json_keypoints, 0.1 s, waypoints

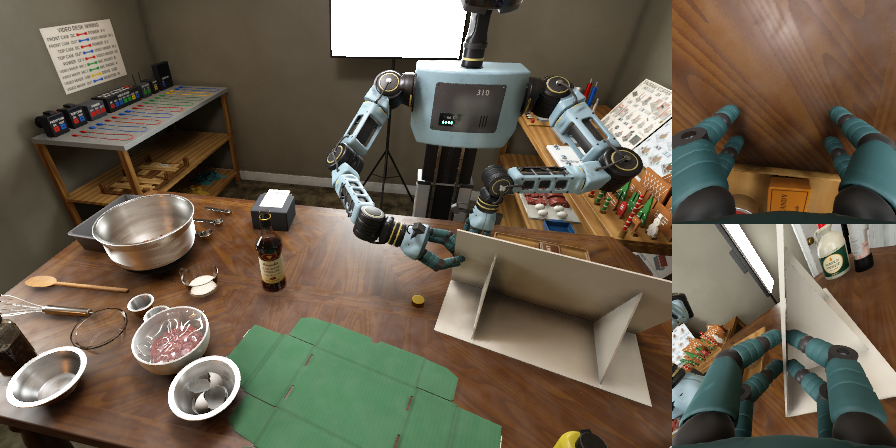R 565 -21 1036, 12 97 -22, 83 -22 -51, 2, tips 19 -9 131, 19 10 131, -19 9 132, -19 -7 132. L 342 57 911, -1 -10 -99, -100 5 0, 90, tips 18 53 131, 19 -53 131, -19 -53 131, -19 53 131. Base. Camera 1268 -166 1581, -81 -17 -56, -20 98 -1
{"right": {"points": [551.0, -137.2, 1062.4, 555.9, -18.7, 1041.2, 574.3, -23.5, 1029.8], "thumb": [18.6, -8.7, 131.4], "index": [18.6, 9.6, 130.8], "middle": [-18.6, 9.0, 132.1], "ring": [-18.6, -7.2, 132.2]}, "left": {"points": [342.4, 69.1, 1030.1, 286.7, 59.7, 910.8, 396.5, 54.2, 910.6], "thumb": [18.3, 53.0, 130.9], "index": [18.6, -53.1, 131.4], "middle": [-18.6, -53.4, 131.3], "ring": [-18.6, 53.4, 130.9]}, "base": [0.0, 0.0, 0.000]}

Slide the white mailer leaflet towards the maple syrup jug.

{"right": {"points": [551.1, -136.7, 1062.6, 556.9, -18.5, 1040.3, 574.2, -23.2, 1029.8], "thumb": [18.6, -9.5, 131.2], "index": [18.6, 4.2, 131.0], "middle": [-18.6, 9.2, 130.7], "ring": [-18.6, -7.6, 130.7]}, "left": {"points": [342.8, 70.9, 1028.9, 286.9, 59.9, 909.8, 397.0, 54.3, 909.6], "thumb": [18.3, 53.1, 130.9], "index": [18.6, -53.8, 131.3], "middle": [-18.6, -53.5, 131.0], "ring": [-18.6, 53.3, 130.9]}, "base": [0.2, 0.9, 0.000]}
